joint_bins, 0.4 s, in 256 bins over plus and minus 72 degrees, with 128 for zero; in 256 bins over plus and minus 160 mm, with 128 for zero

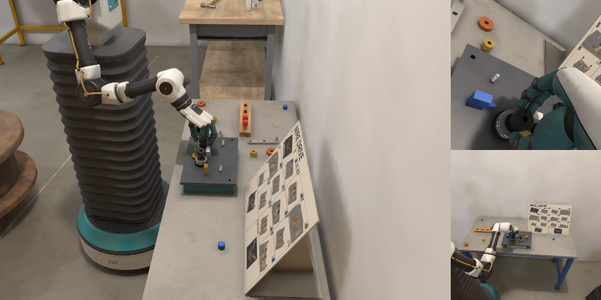R joints 8 18 102 12 -73 9, 485 -338 910, -1 -2 -100, 99 -10 -1, 30, tips 15 24 124, 24 69 125, 7 69 125, -10 41 64, -21 39 57. Torso joints 443. Base. Camera 795 -1506 1696, -16 81 -57, 98 19 0

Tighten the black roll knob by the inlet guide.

141 145 111 193 115 45 80 128 128 128 128 128 128 128 128 128 128 127 129 128 128 129 128 128 128 128
